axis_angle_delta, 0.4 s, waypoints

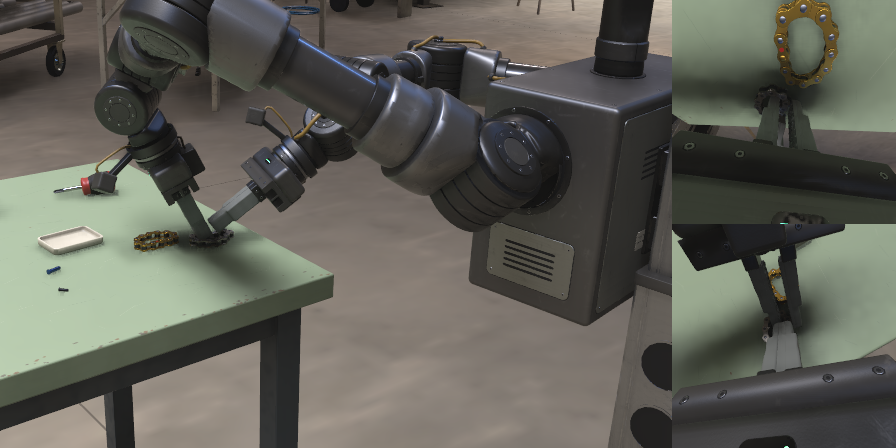R 455 322 27, 36 72 -59, 89 -45 -1, 0. L 470 343 18, -20 -39 -90, 89 -45 -1, 13. Camera -474 1112 503, 62 -69 -37, -73 -68 4

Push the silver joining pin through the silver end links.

right position: 0.1 0.0 -0.6; rotation: -0.91 0.41 0.06 0.7; gripper: 0.3
left position: 0.0 0.0 -0.4; rotation: 0.87 -0.49 0.00 11.0
